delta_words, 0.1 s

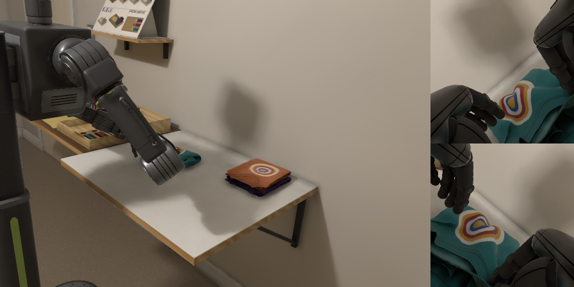R -167 553 1255, 9 95 29, 59 -29 76, 0, tips 13 35 104, 19 42 106, 3 40 106, -11 38 102, -24 40 92. L -246 540 1316, 31 94 17, -70 34 -62, 70, tips 13 2 105, 18 -80 105, 3 -80 105, -10 -81 102, -23 -78 90. Base. Camera 1385, 2 35 94, 100 -7 0

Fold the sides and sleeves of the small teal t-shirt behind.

R down 3 near 1 tipaway 2 tipright 2t507537474i496476486m503487492r500501500l500500500 L up 5 away 2 tipnear 5 tipleft 7 open 1t500500500i500500500m500500500r500500500l499497498 B500500500
